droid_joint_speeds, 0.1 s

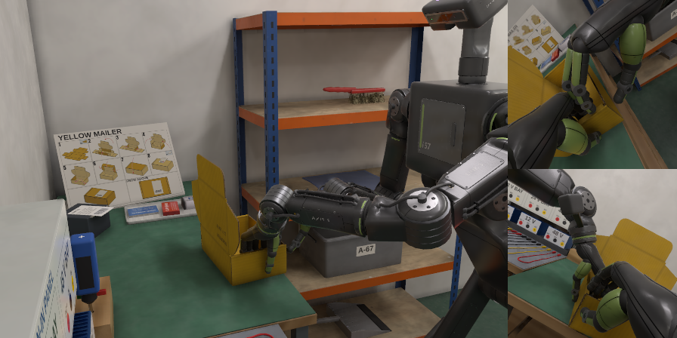R joints 0 12 -25 119 -6 -41 29, 484 -53 74, 54 32 -78, 80 9 59, 30, tips 15 24 124, 21 70 126, 4 70 125, -12 70 122, -27 72 109. L joints 64 13 -73 64 85 -60 -40, 538 -35 30, 0 2 -100, -15 99 2, 5, tips 15 -37 124, 20 -57 125, 4 -57 124, -12 -56 122, -28 -56 109. Torso joints 456. Base. Camera 820 931 556, -25 -93 -27, -96 26 -3

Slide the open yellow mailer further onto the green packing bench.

[0.19, 0.11, 0.07, 0.42, 0.24, -0.53, -0.05, 0.77, 0.000, 0.000, 0.000, 0.000, 0.000, 0.000, 0.000, 0.000, 0.000, 0.000, 0.000, 0.000, 0.000, 0.000, 0.000, 0.00, 0.02, 0.00, 0.04, -0.01, 0.00, 0.03, 1.00, 0.000, 0.000, 0.000, 0.000, 0.000, 0.000, 0.000, 0.000, 0.000, 0.000, 0.000, 0.000, 0.000, 0.000, 0.000, 0.001, 0.000, 0.000, 0.00]
